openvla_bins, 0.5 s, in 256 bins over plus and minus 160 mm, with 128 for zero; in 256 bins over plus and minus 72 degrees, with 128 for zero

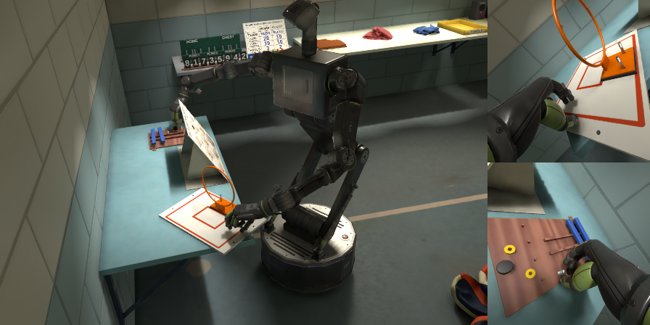R -353 -227 2330, 6 86 50, -62 43 -66, 21, tips 15 29 124, 24 65 125, 6 65 125, -10 40 66, -21 39 59. L -26 240 1536, -36 79 50, 93 36 10, 30, tips 15 -25 125, 24 -69 125, 6 -70 125, -10 -40 66, -22 -39 59. Base. Camera 1724, -6 -86 -51

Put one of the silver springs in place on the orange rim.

129 143 135 128 128 128 57 128 128 128 128 128 128 128 128 128 128 128 128 128 128 128 128 128 128 128 128 128 115 128 129 128 128 128 128 128 128 128 128 128 128 128 128 128 128 128 128
